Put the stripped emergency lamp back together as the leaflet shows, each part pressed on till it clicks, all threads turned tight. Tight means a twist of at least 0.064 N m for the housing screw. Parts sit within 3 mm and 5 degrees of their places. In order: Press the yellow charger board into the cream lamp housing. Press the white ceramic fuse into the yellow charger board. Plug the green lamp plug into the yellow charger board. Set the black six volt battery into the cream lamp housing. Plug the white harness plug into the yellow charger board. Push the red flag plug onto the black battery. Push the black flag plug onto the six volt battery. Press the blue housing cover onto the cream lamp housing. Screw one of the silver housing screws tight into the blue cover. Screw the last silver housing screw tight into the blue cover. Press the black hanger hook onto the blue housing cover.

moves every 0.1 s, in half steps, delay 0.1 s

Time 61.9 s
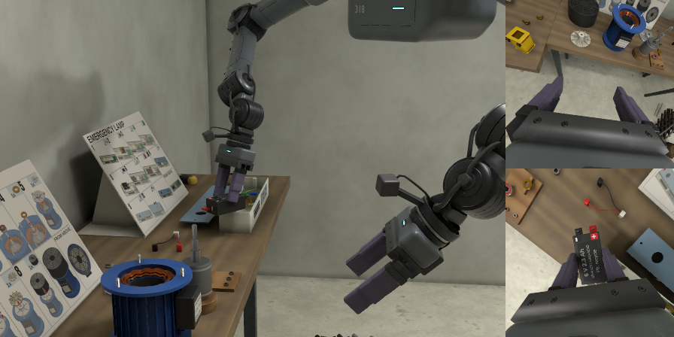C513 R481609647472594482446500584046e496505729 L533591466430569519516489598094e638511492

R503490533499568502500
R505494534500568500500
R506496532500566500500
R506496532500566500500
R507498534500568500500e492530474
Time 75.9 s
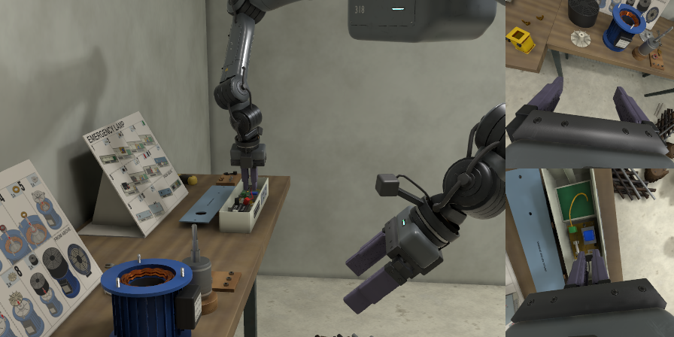C513 R496620707504597526599500485014e496491734 L533591466430569519516489598094e638511492

hold
hold
R502510501
R503522499
R501532498
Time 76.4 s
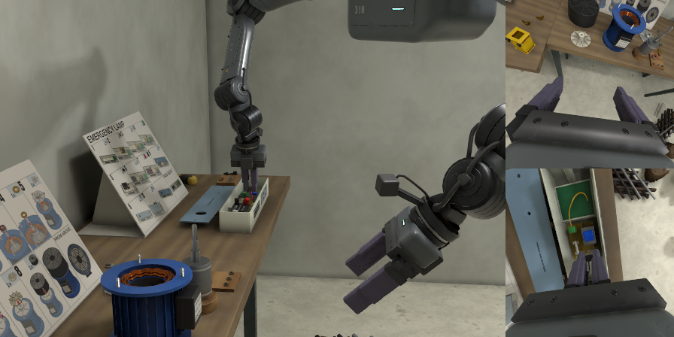C513 R497622707504597526599500485014e495493733 L533591466430569519516489598094e638511492

R501532498
R500526500
R500518500
R500510500
hold
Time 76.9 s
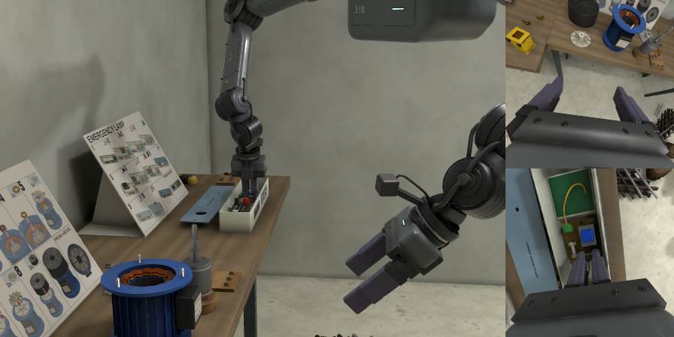C513 R496628707504596526599500485014e493497730 L533591466430569519516489598094e638511492

hold
R500510500
R500516500
R500518500
R500518500
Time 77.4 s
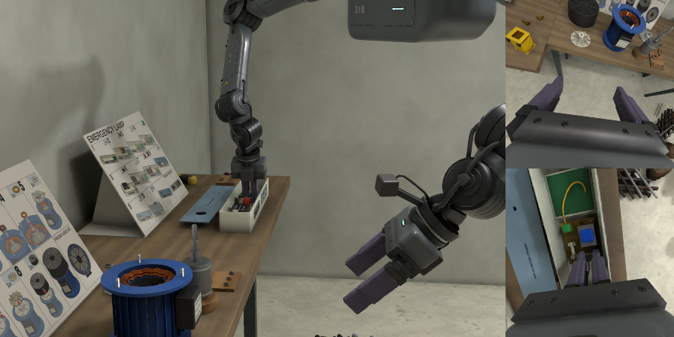C513 R496629707504596526599500485014e493498729 L533591466430569519516489598094e638511492

R500516500
hold
hold
R500508500
R500502500499500502510
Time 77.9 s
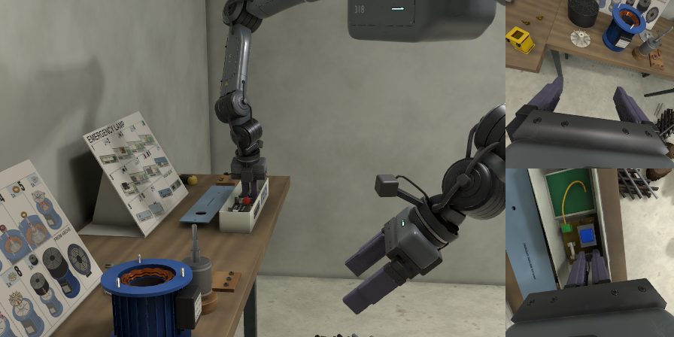C513 R496629707504596526599500485014e493498729 L533591466430569519516489598094e638511492

R500500500500500500507
R500500500500500500500
hold
hold
hold
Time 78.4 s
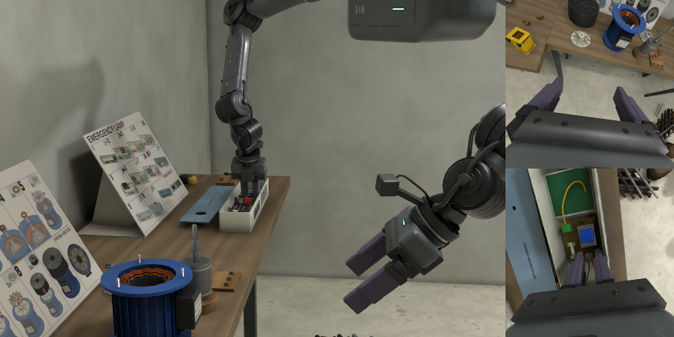C513 R496629707504596526599500485021e493498729 L533591466430569519516489598094e638511492

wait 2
R500488500
R500472500
R499448497497500501500
R497430490491500501536
R489440464473500504500
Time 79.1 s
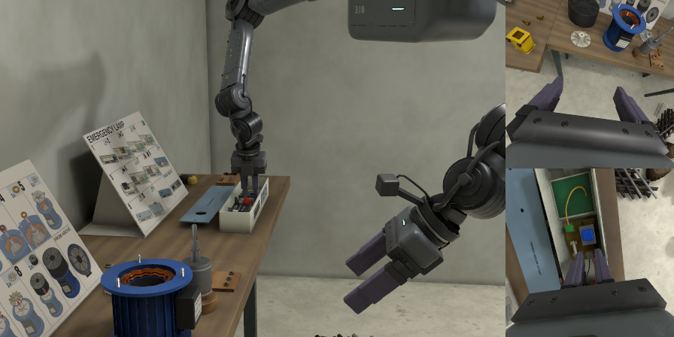C513 R496621706503597524599500485021e497490736 L533591466430569519516489598094e638511492

R479460438456500506500
R477480433451500508500
R480494442455500508500
R486504461469498504500
R493510478484498503500
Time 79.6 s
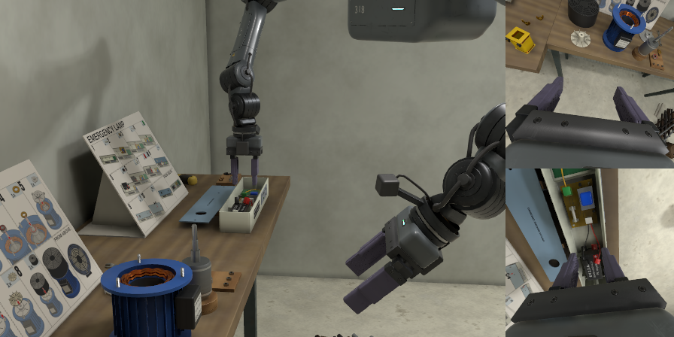C513 R492613692498599488599500485057e507483744 L533591466430569519516489598094e638511492

R497508490493500502500
hold
hold
hold
hold
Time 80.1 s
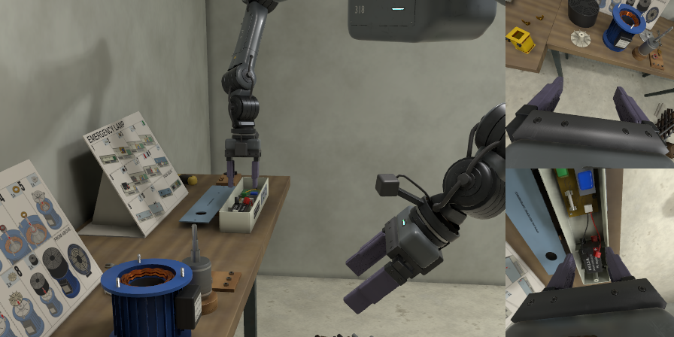C513 R491614690497599483599500486057e506484743 L533591466430569519516489598094e638511492

hold
R503502499503508499461
R506502496506518496500
R509504493509530493500
R513506492513542492500
R518508491517548493500
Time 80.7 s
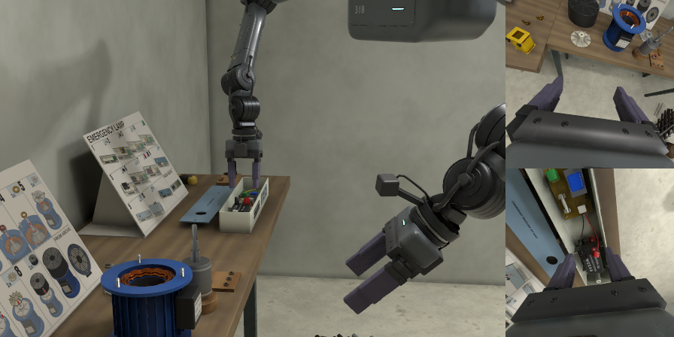C513 R493615689499599489595498469053e504486741 L533591466430569519516489598094e638511492

R516508491517548493500e467516474
R511514491514540496500
R506520496511528498500
R506526500505516498500
R503524499500506500483
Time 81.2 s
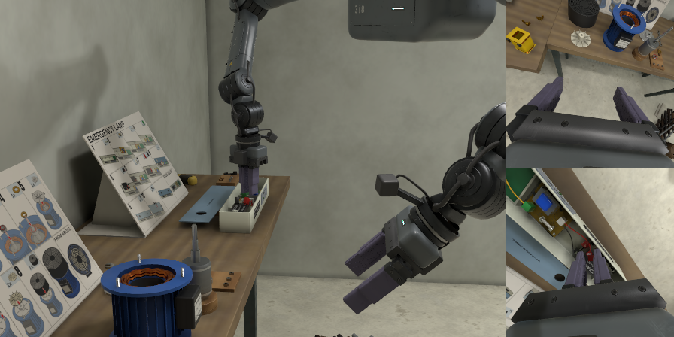C513 R496619687501600502578500437018e497491735 L533591466430569519516490598094e638511492

R500514500500500500500
R500504500
hold
hold
hold
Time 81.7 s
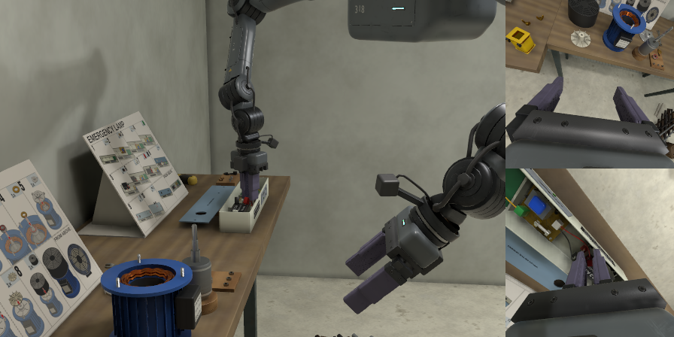C513 R496622687501600502577500436011e496492734 L533591466430569519516489598094e638511492

hold
hold
R499494502504496499500
R499488504509492499500
R498490506518480496500
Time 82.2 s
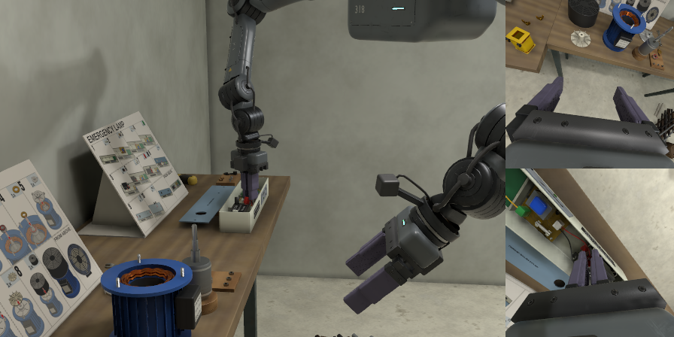C513 R496621688502600504579501438011e495492733 L533591466430569519516489598094e638511492

R498494512529468491500
R496496511536460487500
R497496516542456483500
R495496515540458482500
R495498513534464482500
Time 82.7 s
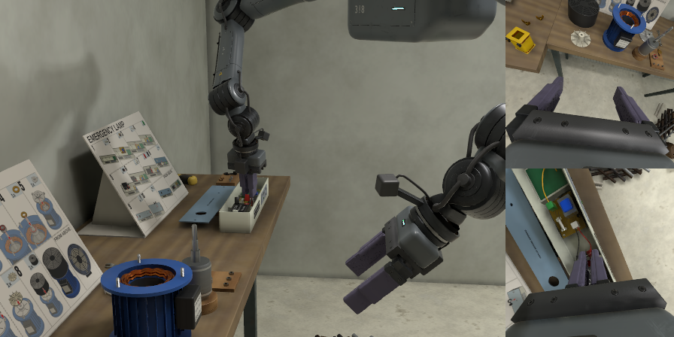C513 R495619691506594534595505469011e483500716 L533591466430569519516490598094e638511492

R497498509524476485500e470522433
R498500506516486491500
hold
R502500501503498499500
hold
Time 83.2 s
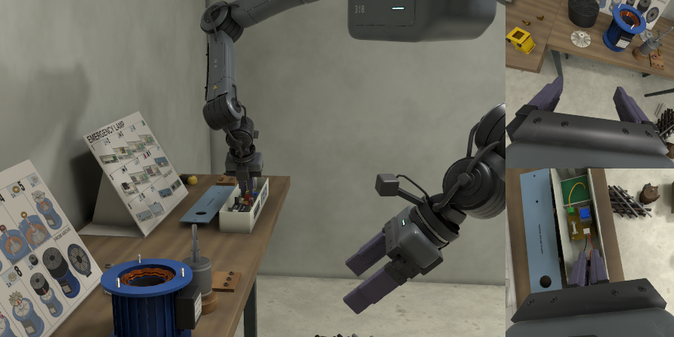C513 R495619693507586550599500485011e479504705 L533591466430569519516490598094e638511492

hold
hold
hold
hold
hold
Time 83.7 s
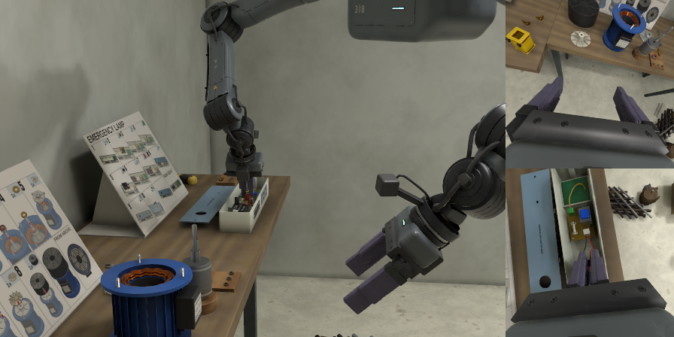C513 R495619693507586550599500485011e479504705 L533591466430569519516489598094e638511492

hold
hold
hold
R500508500
R500516500498500499500
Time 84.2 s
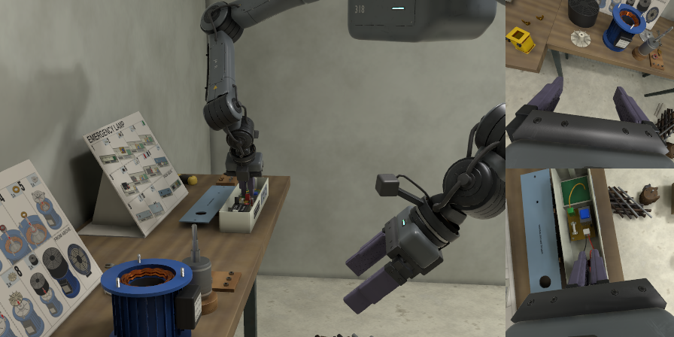C513 R495619693507586550599500485011e479504705 L533591466430569519516489598094e638511492

R502522501
R500522500
R500518500
R500514500
R500508500
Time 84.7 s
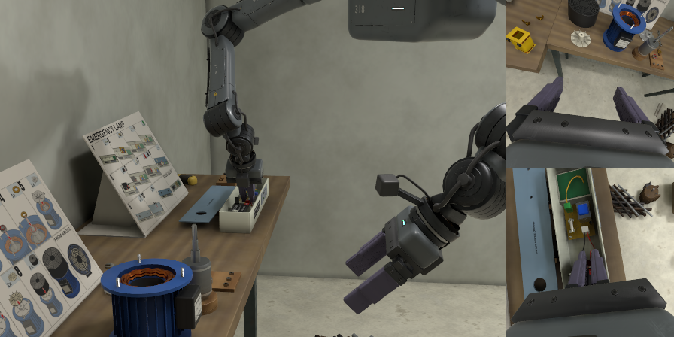C513 R495624693507587549599500485011e480507704 L533591466430569519516489598094e638511492

hold
hold
R500508500
R500514500
R500516500
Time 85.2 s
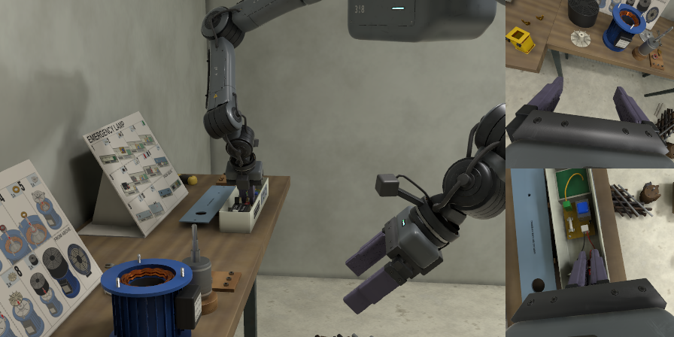C513 R495625693508587549599500485011e480508703 L533591466430569519516489598094e638511492

R500518500
hold
hold
hold
R500508500
R500502500499500502510
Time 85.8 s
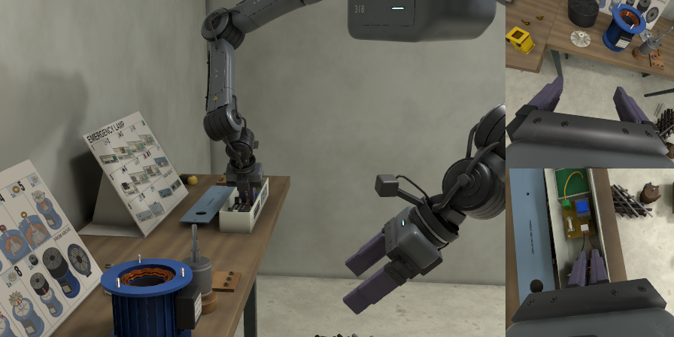C513 R495626693508586550599500485011e480508703 L533591466430569519516489598094e638511492

R500502500499500502505
hold
R499502502
hold
hold
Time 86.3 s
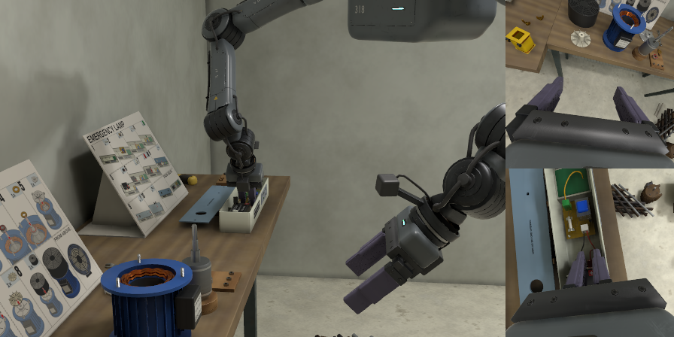C513 R495626693507587549599500485016e480508703 L533591466430569519516489598094e638511492

hold
hold
hold
R500488500
R500472500
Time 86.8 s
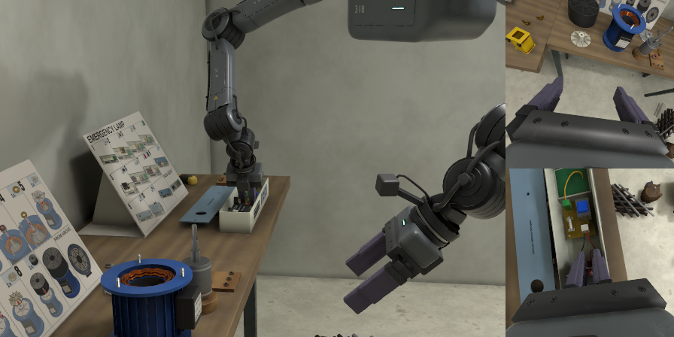C513 R495625693507587549599500485016e480508704 L533591466430569519516489598094e638511492

R497450497496500501500
R494438492487500502512
R483452481465500503500
R472476469445500506500
R471492469444500510500
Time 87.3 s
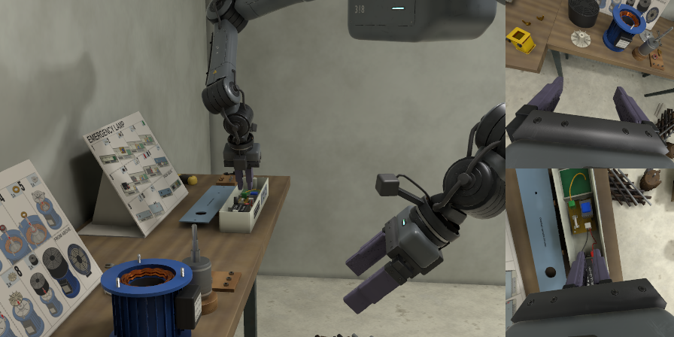C513 R491613689505596527599499485016e486494723 L533591466430569519516489598094e638511492

R474500472452500509500
R480506478466500505500
R487508487480500504500
hold
hold
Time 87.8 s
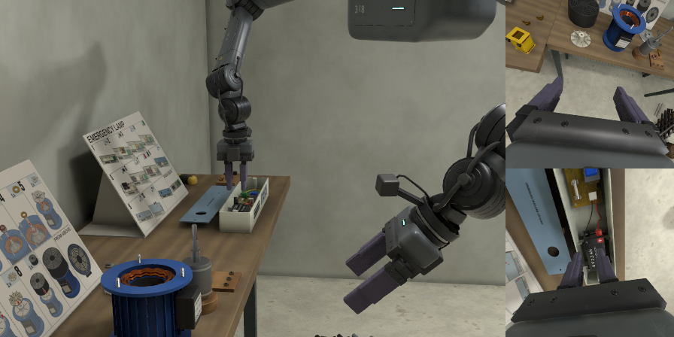C513 R487614684500600500599500485028e495489734 L533591466430569519516489598094e638511492

hold
hold
hold
R501502503
hold
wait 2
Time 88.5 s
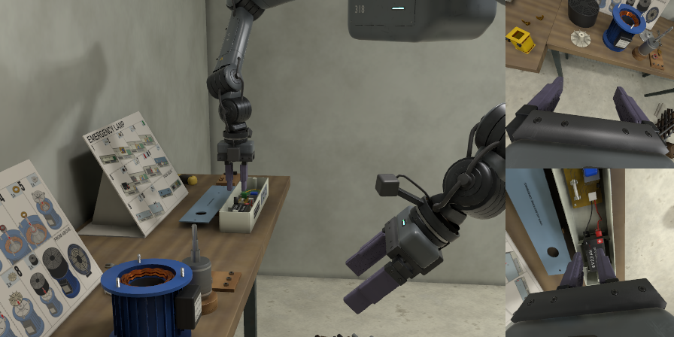C513 R487614684500600500599500485028e496489734 L533591466430569519516489598094e638511492

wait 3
R499504504494498500489
R499508510487496502500
R500514519478494503500
R499520521473492504500
R499524516480494504500
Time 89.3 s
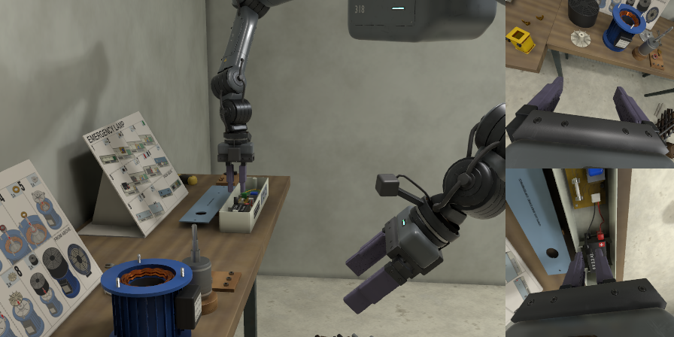C513 R487618688499599486599499489017e501487739 L533591466430569519516489598094e638511492

R499526510487496502500
R497524501
R500522500
hold
R500504500
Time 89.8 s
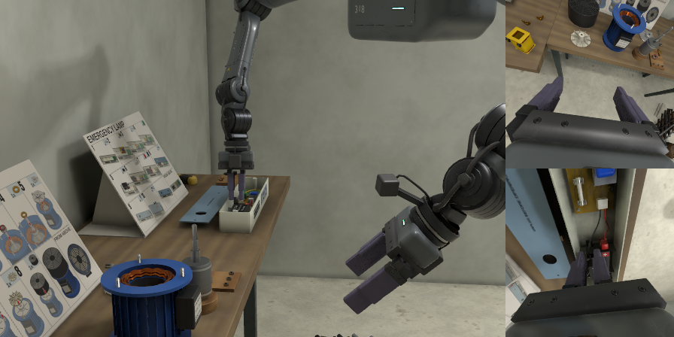C513 R487623689499598480600500491017e500489738 L533591466430569519516490598094e638511492

hold
R500500500500500500483
hold
hold
hold
hold
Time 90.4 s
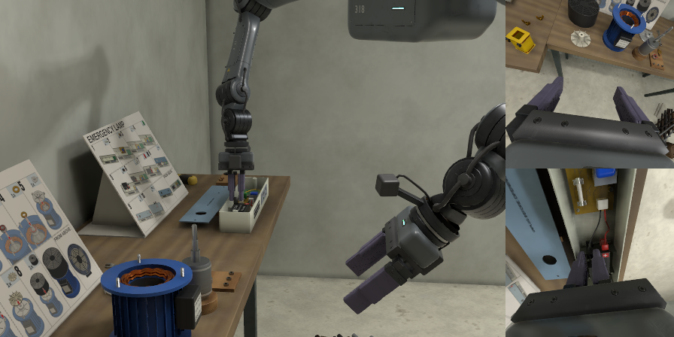C513 R487623689499598480600500491012e500489738 L533591466430569519516489598094e638511492

hold
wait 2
R501492503504500499500
R501486504513502500500
R501490511529504495500e475500481
R504494514545504492500
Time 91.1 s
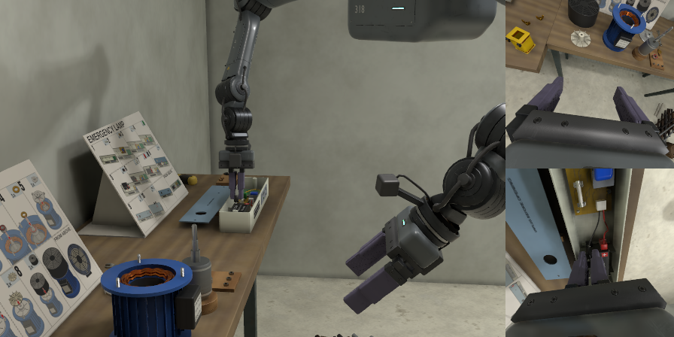C513 R487622690499599487599500490012e499489737 L533591466430569519516489598094e638511492

R503496516555504494500
R504498518555504494500
R502498513542504495500
R501496509528504497500
hold
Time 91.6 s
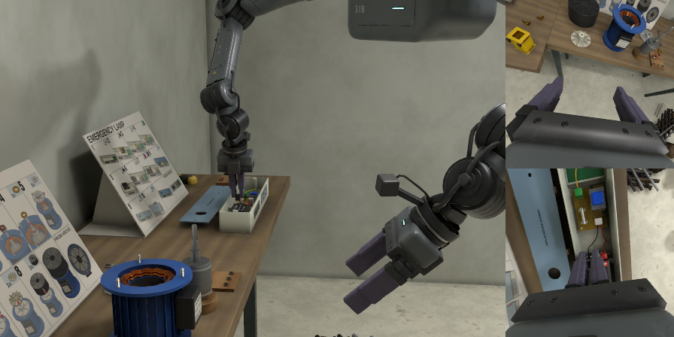C513 R488621694504596529599500486012e485497720 L533591466430569519516490598094e638511492

hold
hold
hold
hold
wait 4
R500508500
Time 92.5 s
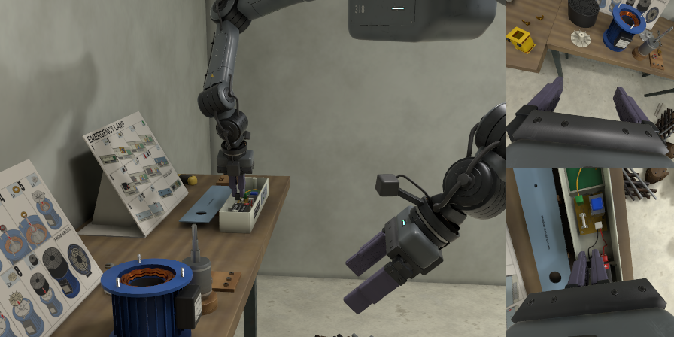C513 R488620694505595532599500485012e485497720 L533591466430569519516489598094e638511492

R500516500
R500522500
R498522499
R500520500
R501514498
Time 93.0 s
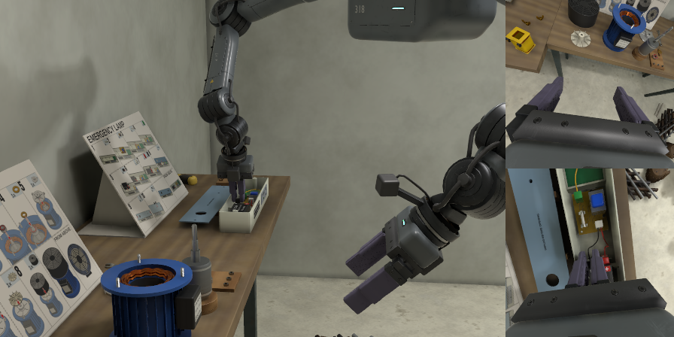C513 R488625694505595532599500485012e484500717 L533591466430569519516489598094e638511492

R500508500
hold
hold
R500510500
R500514500
R500516500499500502500e495506490
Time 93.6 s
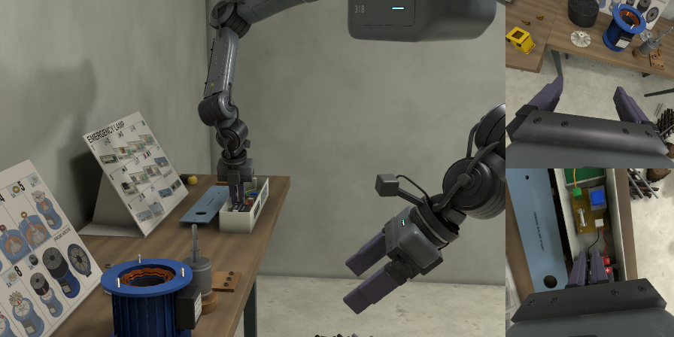C513 R488627694505595532599500485012e484501717 L533591466430569519516489598094e638511492

R500518500
R500514500
R500514500500500500500
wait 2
R500508500
R500502500500500500510
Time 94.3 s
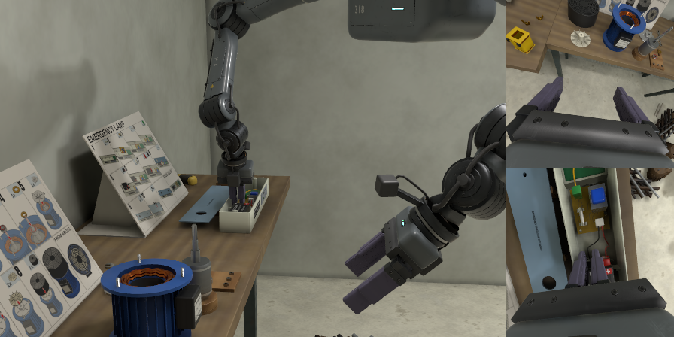C513 R488628694505595532599500486012e484501716 L533591466430569519516489598094e638511492

R500502500500500500504
hold
hold
hold
hold
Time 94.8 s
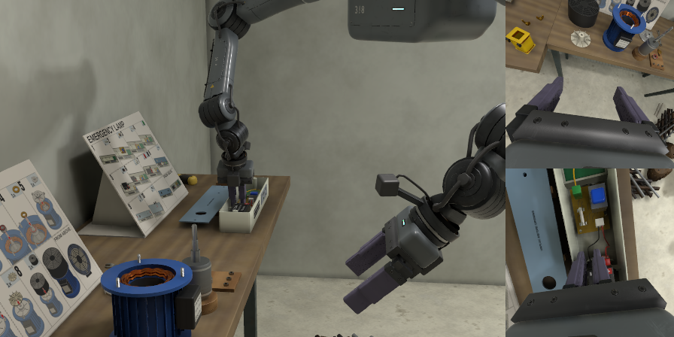C513 R488628694505595532599500486016e484501716 L533591466430569519516489598094e638511492

R499498502
hold
R500500500
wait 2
R500488500
R500474500
